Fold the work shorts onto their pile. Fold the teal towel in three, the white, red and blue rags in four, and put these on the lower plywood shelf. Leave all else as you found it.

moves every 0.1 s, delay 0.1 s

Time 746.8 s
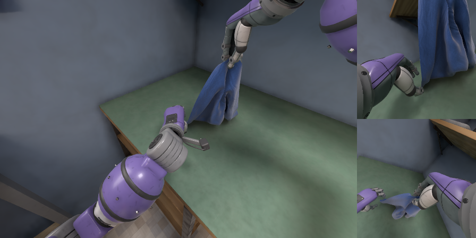C542 R536536342498599510482490598000t515542623i521555625m504552624r488549622e597531282 L509592347524580555515553417038t515480625i521426625m504427625r488426622e445603263 E505542

hold
L500500500
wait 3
L501502501i500501500r500501500e498498503
L502504503t500499500e496497505
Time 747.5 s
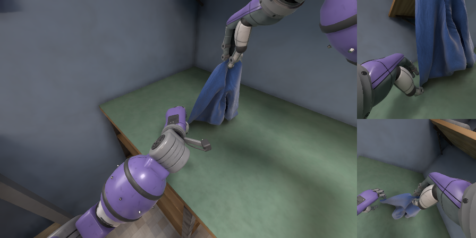C542 R536536342498599510482490598000t515542623i521555625m504552624r488549622e597531282 L510593348524580555515553417038t515480625i521426625m504427625r488426622e445603263 E505542

L503505504r500501500e499498504
L504505504m500501500r500501500e502499502
L505505503t500499500i500501500e503500501
L504505503t500499500r500501500e503500501
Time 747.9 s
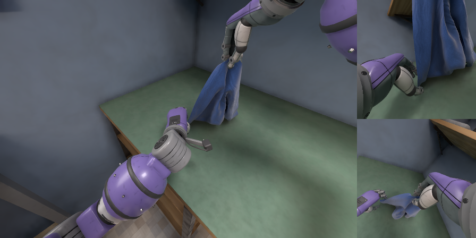C542 R536536342498599510482490598000t515542623i521555625m504552624r488549622e597531282 L511595349524580555515553417037t515479625i521427625m504427625r488427622e445603264 E505542

L503505503i500501500m500501500e500499503
L503504503e498497505
Le498498504
L500501500
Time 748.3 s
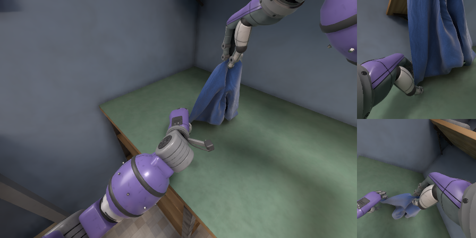C542 R536536342498599510482490598000t515542623i521555625m504552624r488549622e597531282 L512597350524580555515553417035t515478625i521428625m504428625r488428622e446602265 E505542

hold
L500500500
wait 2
Lt500498500i500501500r500503500
Lt500493499i500504500m500502500
Lt500497500i500502500r500502500
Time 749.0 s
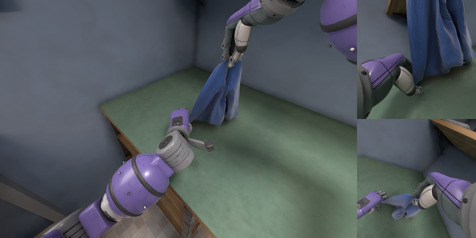C542 R536536342498599510482490598000t515542623i521555625m504552624r488549622e596531282 L512597350524580555515553417034t515477625i521429625m504429625r488429622e445602266 E505542

Lt500495499i500503499r500501500
Lt501491498i500505499m500503499r500504500
Lt500498500i500503500m500504500
Lt500497500m500502500
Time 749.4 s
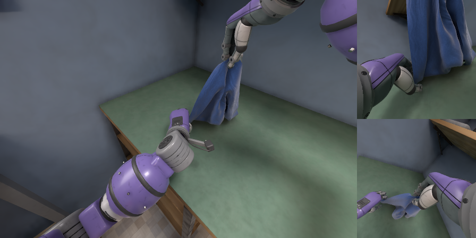C542 R536536342498599510482490598000t515542623i521555625m504552624r488549622e596531282 L512597350524580555515553417020t516469623i521435625m504433625r488433622e445602266 E505542

Lt499503501
Lt500498500i500502500m500501500
Lt500492498i500506499m500503499
Lt500499500i500503500m500504500r500503500
Lt500498500i500501500m500501500
Lt500504502i500499501m500501501r500502500
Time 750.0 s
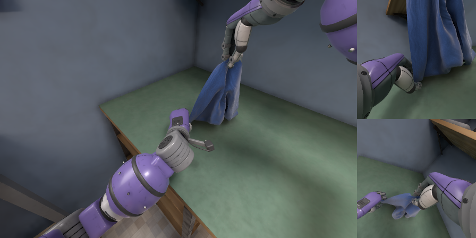C542 R536536342498599510482490598000t515542623i521555625m504552624r488549622e596531282 L512597350524580555515553417014t515466623i521438625m504436625r488436622e445602266 E505542

Lt500499500i500501500m500501500
Lt501493498i500505499m500503499r500503500
Lt500498500i500503500m500504500
Lt500496499i500502499m500501499
Lt499503502i500500501m500501501
Lt500499500i500501500m500501500
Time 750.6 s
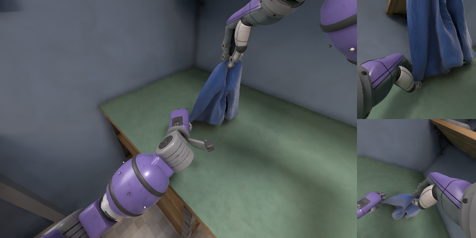C542 R536536342498599510482490598000t515542623i521555625m504552624r488549622e596531282 L512597350524580555515553417009t515465624i521441625m504440625r488440622e445602266 E505542

Lt501492498i500505499m500503500
Lt500498500i500503500m500504500r500503500
Lt500499500i500501500m500501500r500506500
Lt500495498i500503499m500502499r500506500
Lt501486495i500508497m500504498r500505500
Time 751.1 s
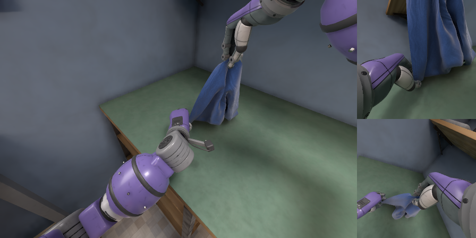C542 R536536342498599510482490598000t515542623i521555625m504552624r488549622e596531282 L512597350524580555515553417003t516461623i521444625m504442625r488444622e445602266 E505542

Lt501485494i500508497
Li499508497
hold
hold
hold
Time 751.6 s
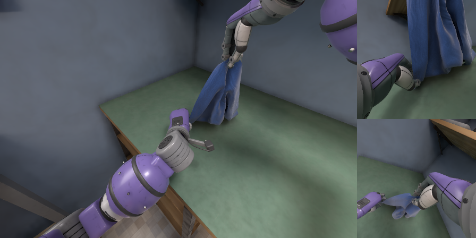C542 R536536342498599510482490598000t515542623i521555625m504552624r488549622e596531282 L512597350524580555515553417000t515457622i521445624m504445624r488448622e445602266 E505542

hold
Lm500502499
R501500499 L500496501499501500500
R502499498 L499489503498502501500
R503499497501501500500 L497484505497503501500
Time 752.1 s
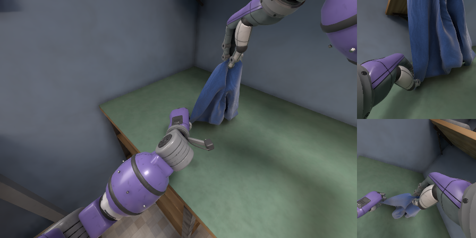C542 R537536342498599510482490598000t515542623i521555625m504552624r488549622e597531282 L512596350524580554514552416000t515457622i521445624m504445624r488448622e445602266 E505542

R503499496501502500500 L496483507496504501500
R504499495500502500500 L497482507496504501500
R505499495500502499500 L497481507496504502500
R506499494501502499500 L497479508496505502500e495485519
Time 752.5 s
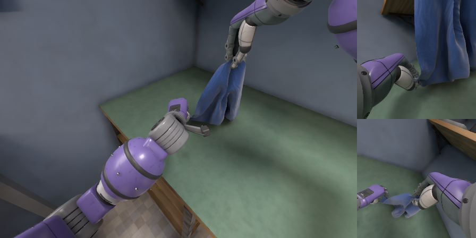C542 R538535340499599511485489598000t515542623i521555625m504552624r488549622e598531281 L511588353525584548508547412000t515457622i521445625m504445624r488448622e445597274 E505542

R506499493501503500500 L496478510496506502500
R507499492501503501500 L496477511496506502500
R508500492501503500500 L497476511496506502500
R510500491501503500500 L497475512496506502500
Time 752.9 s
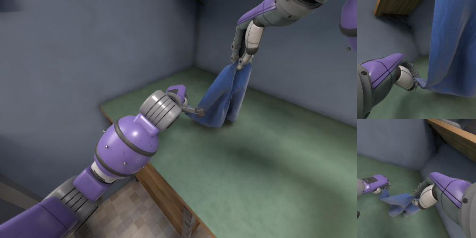C542 R541535337499599513489487599000t515542623i521555625m504552624r488549622e601532278 L510578358527587540499542409000t515457622i521445625m504445624r488448622e443590282 E505542

R510500490502503500500 L497474513496507502500
R510500490502503500500 L497473513496507502500
R509499490501503500500 L497472512496507502500
R509499491501504500500 L498473511496507502500
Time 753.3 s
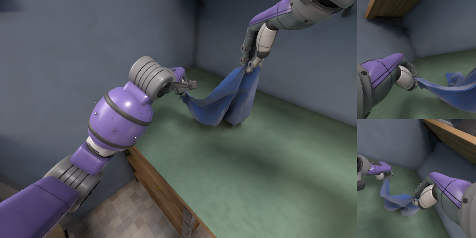C542 R545535333499599515493485599000t515542623i521555625m504552624r488549622e604532275 L509569362527590533489537408000t515457622i521445625m504445624r488448622e444583289 E505542

R508500492502504500500 L499472511496506502500
R508500493502503500500 L500472509497506502500e502473517
R507500493502503500500 L500473508498506502500
R507500493502503500500 L499475508498505502500
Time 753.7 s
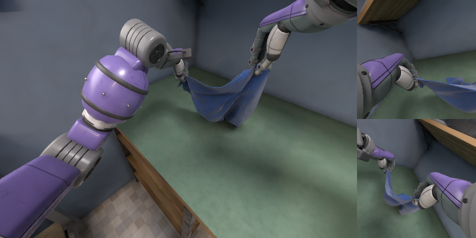C542 R549535329500598518499482598000t515542623i521555625m504552624r488549622e608533272 L508555367527593525478532408000t515457622i521445625m504445624r488448622e445569298 E505542

R506500494502502500500 L499476507498504502500
R505500495502502500500 L500476507498504502500
R505500495502502500500 L500478506498504502500
R504500496502502500500 L500480505498504501500
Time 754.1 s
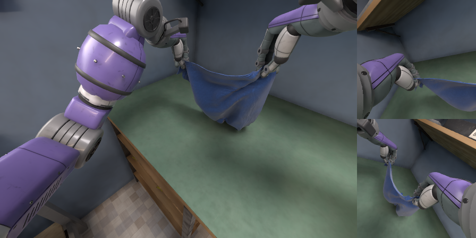C542 R551535327501598521502479598000t515542623i521555625m504552624r488549622e610533270 L508547369526594521472528408000t515457622i521445625m504445624r488448622e447562302 E505542

R504500497502502500500 L501481504498504501500e502479507
R504500497501502500500 L501481504499504501500e497475507
R504500496501502500500 L500482504499503501500e495477505
R502500497501502500500 L500486503499503501500
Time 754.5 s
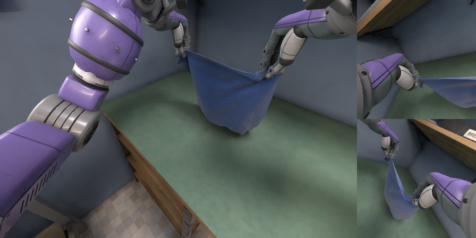C542 R553535326501597523505477597000t515542623i521555625m504552624r488549622e611534268 L508538371525595517466525409000t515457622i521445625m504445624r488448622e448552305 E505542

L501494501
hold
hold
hold
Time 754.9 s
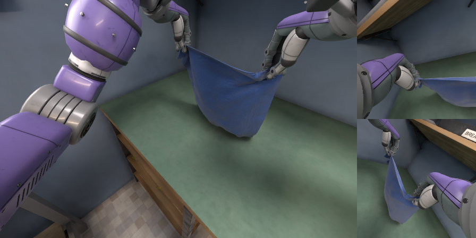C542 R553535326502597524506476597000t515542623i521555625m504552624r488549622e611533267 L509536371525596516464524410000t515457622i521445625m504445624r488448622e448548306 E505542

hold
hold
hold
hold
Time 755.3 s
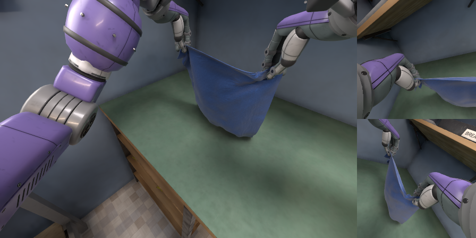C542 R553535326502597524506476597000t515542623i521555625m504552624r488549622e611533267 L509536371525596516464524410000t515457622i521445625m504445624r488448622e448548306 E505542

hold
hold
hold
hold
